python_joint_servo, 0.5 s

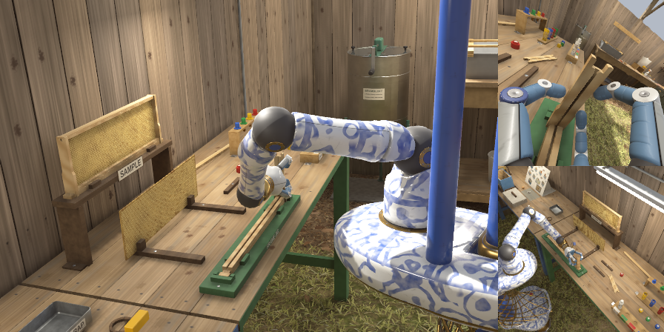R joints -54 70 -44 110 -56 48 -116, 524 -117 115, 27 -95 -13, -96 -27 -1, 44, tips 0 -33 133, 24 15 132, -25 15 132. Torso joints 577. Base. Camera -415 1164 726, 60 -72 -35, -78 -62 -6
arm.servo_j([-0.940, 1.230, -0.776, 1.912, -0.974, 0.840, -2.026])
arm.gripper.move(0.044)
arm.move_thumb(0.000, -0.033, 0.133)
arm.move_index(0.024, 0.015, 0.132)
arm.move_middle(-0.025, 0.015, 0.132)
torso.move(0.577)
base.move(0.000, 0.000, 0.000)

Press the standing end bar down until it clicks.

arm.servo_j([-0.743, 0.977, -0.648, 1.847, -0.801, 0.857, -2.297])
arm.gripper.move(0.068)
arm.move_thumb(0.000, -0.042, 0.144)
arm.move_index(0.036, 0.021, 0.144)
arm.move_middle(-0.036, 0.020, 0.144)
